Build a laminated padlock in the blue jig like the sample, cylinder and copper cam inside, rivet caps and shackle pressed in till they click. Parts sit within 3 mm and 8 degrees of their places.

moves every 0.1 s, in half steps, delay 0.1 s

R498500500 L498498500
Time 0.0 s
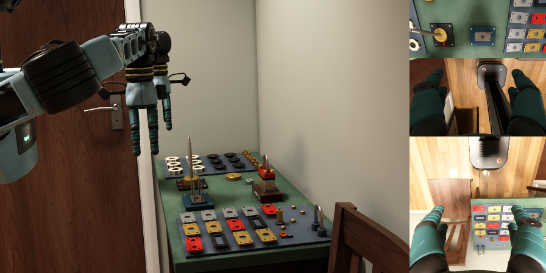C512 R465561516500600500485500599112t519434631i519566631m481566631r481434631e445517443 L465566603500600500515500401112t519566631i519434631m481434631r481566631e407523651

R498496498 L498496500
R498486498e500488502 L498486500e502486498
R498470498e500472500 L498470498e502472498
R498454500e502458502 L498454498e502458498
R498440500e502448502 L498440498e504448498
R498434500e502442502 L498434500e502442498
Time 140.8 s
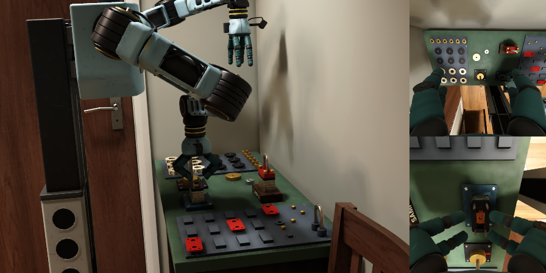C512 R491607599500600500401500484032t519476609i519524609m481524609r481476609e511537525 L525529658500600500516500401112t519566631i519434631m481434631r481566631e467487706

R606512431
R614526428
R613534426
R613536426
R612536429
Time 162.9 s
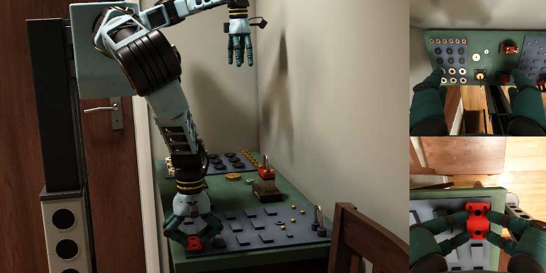C512 R487623524500600500401500487024t519480609i519520609m481520609r481480609e477516470 L525529658500600500516500401112t519566631i519434631m481434631r481566631e467487706

R497464628
R496462638500498500500
R495462642
R495462642500498500500
R495462642
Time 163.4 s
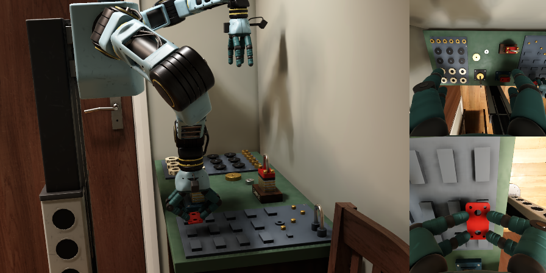C512 R487616550500600500401500487024t519480609i519520609m481520609r481480609e494527484 L525529658500600500516500401112t519566631i519434631m481434631r481566631e467487706

R495462642500498500500
R495462642
R495462642502498500500
R495462642502498500500
R494466636
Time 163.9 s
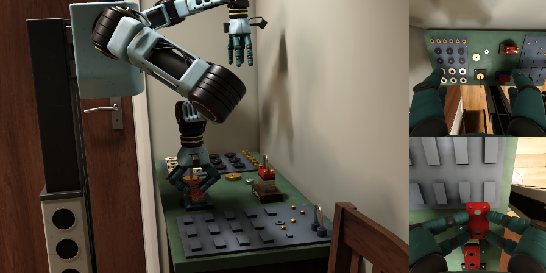C512 R487610576500600499401500486024t519480609i519520609m481520609r481480609e505535505 L525529658500600500516500401112t519566631i519434631m481434631r481566631e467487706

R494472624502498500500
R495482598
R497492565502498500500
R497500537
R498504516
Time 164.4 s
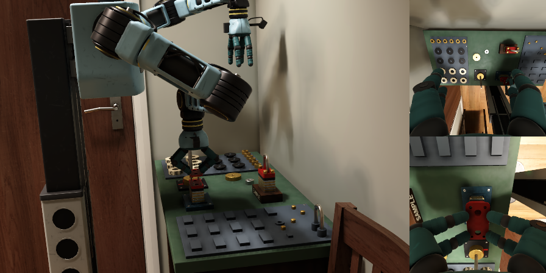C512 R487605601500600499401500484024t519480609i519520609m481520609r481480609e509539529 L525530658500600500516500401112t519566631i519434631m481434631r481566631e467487706

R499504506
hold
R498500500
hold
hold
hold
